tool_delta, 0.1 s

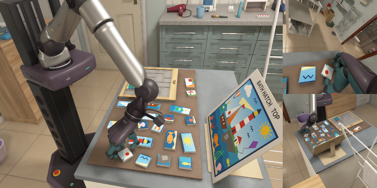R -88 558 432, 0 100 0, -83 0 -55, 32, tips 15 14 110, 16 79 110, 6 43 74, -10 40 66, -21 39 59. Camera 579, -3 58 81, 100 5 0

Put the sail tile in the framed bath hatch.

R501498516500500499495t500502496i501496498m500500500r500500500l500500500
